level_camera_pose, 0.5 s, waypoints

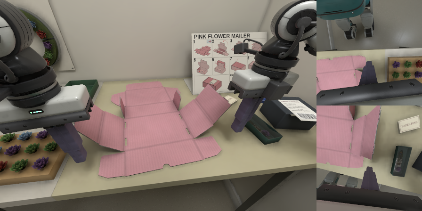R 229 280 269, -3 100 -1, 97 4 22, 0. L -182 278 176, 4 100 0, -97 4 -22, 0. Base. Head -10 37. Camera 362, 0 60 80, 100 0 0
R557570317497600499597504522000 L454569294504600500403504478000 B500500500 E500500

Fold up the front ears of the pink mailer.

R555580317500600500598500522000 L456580295500600500403500478000 E501500
